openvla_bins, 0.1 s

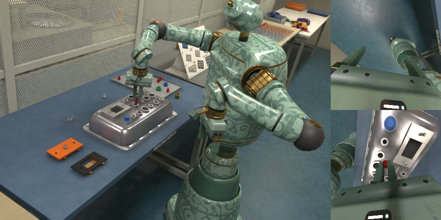R -127 -51 1458, -13 86 49, -99 -11 -8, 10. L 144 122 1130, -14 87 48, -22 -50 84, 110. Base. Camera 839, 15 -86 -48

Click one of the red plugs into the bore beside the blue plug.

126 137 121 128 128 128 1 128 128 128 128 128 128 255 128 128 128
